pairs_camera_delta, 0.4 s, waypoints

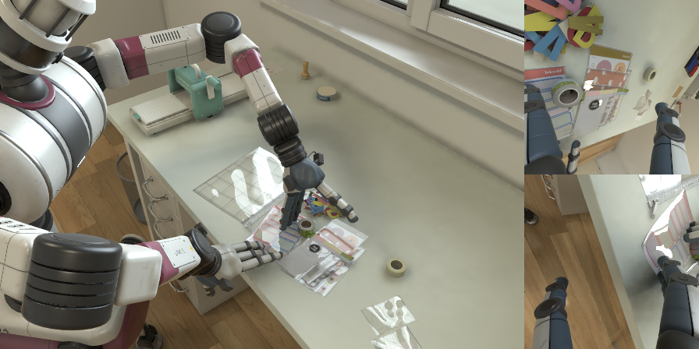R -55 219 1065, 33 33 88, 81 -57 -10, 126, tips 0 -76 145, 23 74 147, 0 76 146, -23 103 129. L 135 101 1061, 43 88 18, 68 -19 -71, 126, tips 0 76 145, 23 -101 130, 0 -101 130, -23 -101 130. Camera 835, -3 -76 -65

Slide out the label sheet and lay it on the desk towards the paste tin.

R: position x=-2 y=+5 z=+3 rotation rx=-0.5 ry=-0.6 rz=+1.3 grip=-7 thumb thumb_x=+0 thumb_y=+1 thumb_z=+0 index index_x=+0 index_y=+0 index_z=+0 middle middle_x=+0 middle_y=-25 middle_z=+7 ring ring_x=+0 ring_y=+0 ring_z=+0 | L: position x=+3 y=+2 z=+9 rotation rx=-0.9 ry=+1.0 rz=-1.1 thumb thumb_x=+0 thumb_y=+0 thumb_z=+0 index index_x=+0 index_y=-3 index_z=-3 middle middle_x=+0 middle_y=+0 middle_z=+0 ring ring_x=+0 ring_y=+0 ring_z=+0
